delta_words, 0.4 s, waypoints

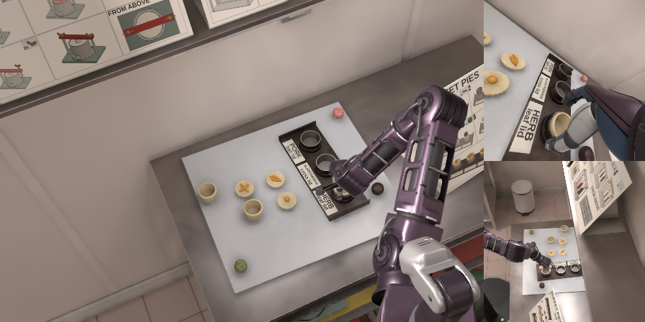R 143 1300 789, 0 100 0, -8 0 100, 67, tips 12 0 104, 20 79 106, 6 80 105, -8 35 54, -18 33 49. Base. Camera 1374, -7 83 56, 100 9 0

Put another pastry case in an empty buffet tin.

R left 148 up 11 near 29 ccw 22 open 1t500499501i500500500m500500500r500499501l500500501 B500500500
